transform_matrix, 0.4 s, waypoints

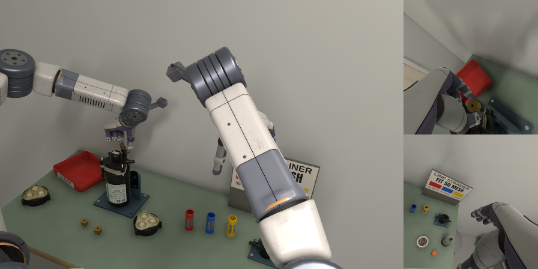R 515 -216 473, 0 0 -100, 100 0 0, 96, tips 15 -12 123, 21 106 124, 4 106 125, -13 107 122, -28 104 102. L 622 285 207, 0 0 -100, -10 -100 0, 11, tips 15 -28 124, 16 -64 125, 6 -44 65, -10 -40 59, -22 -41 53. Camera 13 -544 875, 66 55 -52, 67 -74 6
right matrix: -0.001 1.000 -0.001 0.515 1.000 0.001 -0.001 -0.216 -0.001 -0.001 -1.000 0.473; gripper: 0.096; thumb: 0.015 -0.012 0.123; index: 0.021 0.106 0.124; middle: 0.004 0.106 0.125; ring: -0.013 0.107 0.122; little: -0.028 0.104 0.102
left matrix: 0.995 -0.098 0.001 0.622 -0.098 -0.995 0.001 0.285 0.001 -0.001 -1.000 0.207; gripper: 0.011; thumb: 0.015 -0.028 0.124; index: 0.016 -0.064 0.125; middle: 0.006 -0.044 0.065; ring: -0.010 -0.040 0.059; little: -0.022 -0.041 0.053

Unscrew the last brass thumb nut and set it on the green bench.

right matrix: -0.002 1.000 0.000 0.514 1.000 0.002 -0.001 -0.215 -0.001 0.000 -1.000 0.474
left matrix: 0.506 -0.863 -0.002 0.620 -0.863 -0.506 -0.009 0.285 0.006 0.006 -1.000 0.213; gripper: 0.013; thumb: 0.015 -0.027 0.124; index: 0.016 -0.066 0.125; middle: 0.007 -0.043 0.069; ring: -0.010 -0.040 0.060; little: -0.021 -0.042 0.052
